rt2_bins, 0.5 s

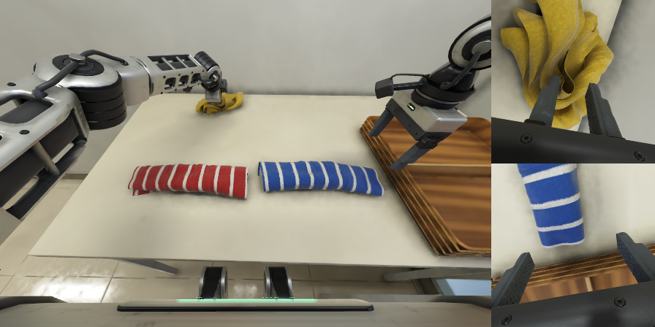R 385 -331 121, 1 0 -100, 100 -3 1, 96. L 738 106 52, 65 -2 -76, 76 -2 65, 31. Base. Head 0 52. Camera 116 0 400, 62 0 -78, 0 -100 0

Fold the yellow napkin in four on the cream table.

0 128 128 128 128 128 128 32 130 128 125 128 128 128 183 128 128 128 128 128
